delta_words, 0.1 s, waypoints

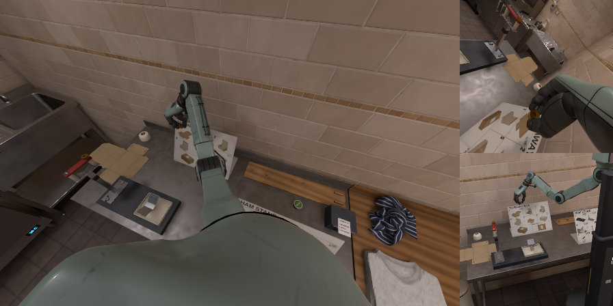R -272 580 629, 5 98 17, -99 2 17, 17, tips 20 35 149, 31 70 150, 8 72 149, -14 51 67. Base. Head 24 53. Camera 913, 0 80 60, 100 0 0

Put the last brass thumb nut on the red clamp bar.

R left 29 up 7 near 19 tipaway 1 close 15t502516496i498493498m500494498r500500500 E497500
